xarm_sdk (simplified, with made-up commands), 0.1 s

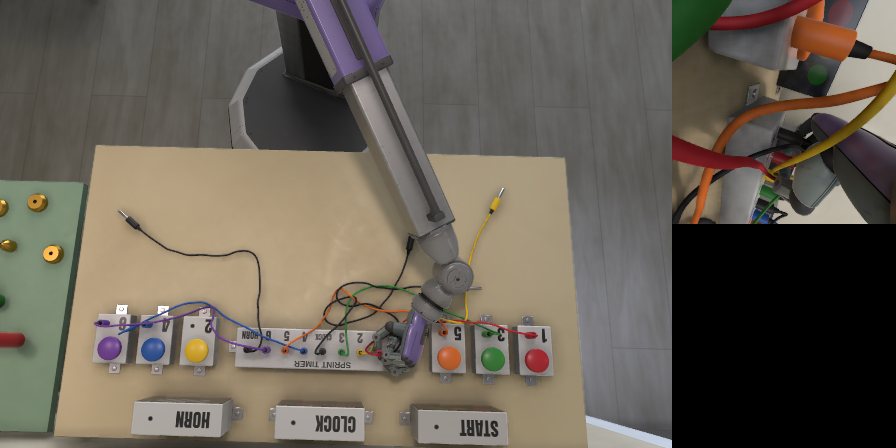R 703 467 57, 54 -73 -41, 82 57 6, 0, tips 15 36 105, 19 57 102, 7 32 70, -8 29 64, -17 31 56. Base. Camera 711 386 1120, -21 -9 -97, -38 92 0
arm.set_servo_cartesian([702.8, 467.0, 57.4, 171.7, 65.3, 117.4])
arm.set_gripper_position(0)
arm.move_thumb(14.9, 36.2, 104.8)
arm.move_index(19.4, 56.8, 102.3)
arm.move_middle(6.9, 32.4, 70.5)
arm.move_ring(-7.9, 28.8, 63.8)
arm.move_little(-16.9, 31.1, 55.8)
base.move(0.0, 0.0, 0.0)

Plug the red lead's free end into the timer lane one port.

arm.set_servo_cartesian([702.8, 465.7, 47.8, 172.3, 65.9, 117.9])
arm.set_gripper_position(2)
arm.move_thumb(21.6, 64.4, 80.4)
arm.move_index(25.2, 32.0, 79.9)
arm.move_middle(7.1, 32.7, 70.1)
arm.move_ring(-8.7, 28.2, 62.6)
arm.move_little(-16.1, 31.0, 56.6)
base.move(0.2, -0.1, 0.0)
